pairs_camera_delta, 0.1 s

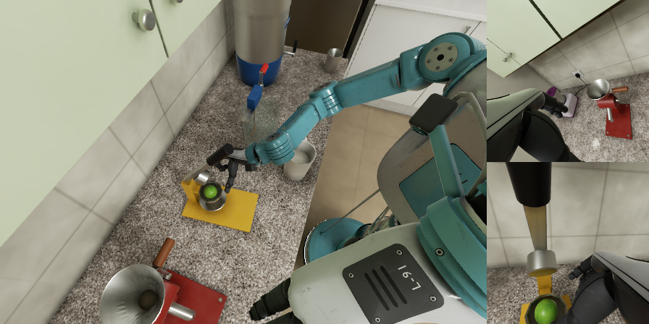R -81 46 723, -48 76 45, -67 -64 38, 61, tips 15 -5 125, 15 98 126, 6 44 74. L 69 131 240, 1 52 85, 92 -35 20, 96, tips 15 12 123, 21 -106 124, 4 -106 125. Camera 796, -1 -53 -85

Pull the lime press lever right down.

R: position x=+13 y=-21 z=-6 rotation rx=+1.5 ry=-6.4 rz=-6.5 grip=+3 thumb thumb_x=+0 thumb_y=-3 thumb_z=+0 index index_x=+0 index_y=+2 index_z=+0 middle middle_x=+0 middle_y=+0 middle_z=+0
